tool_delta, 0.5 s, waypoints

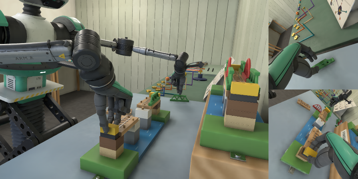R -59 209 473, 1 100 0, 37 -1 93, 18, tips 15 29 124, 24 63 125, 6 62 125, -10 43 56, -22 42 50. L 273 272 1111, 1 100 1, -12 1 -99, 19, tips 15 -30 124, 24 -64 125, 6 -64 125, -10 -40 66, -22 -39 60. Base. Camera 331, 1 23 97, 100 -2 0

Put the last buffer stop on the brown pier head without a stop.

R499500499500500500515t500492500i500508500m500509500r500499502l500498502 L500501518500500500488t500494500i500506500m500506500r500501500l501500500 B500500500
